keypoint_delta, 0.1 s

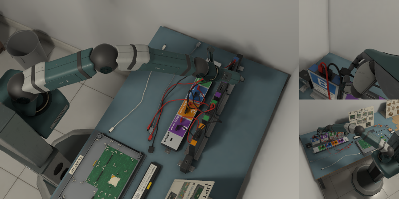R 256 1273 730, 22 87 44, 90 -1 -44, 9, tips 18 30 107, 18 63 108, 6 44 63. Base. Camera 1431, -7 89 45, 100 7 0

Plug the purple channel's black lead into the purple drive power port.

R486504506506500498490500506t501511495i502489495m500500500 B500500500
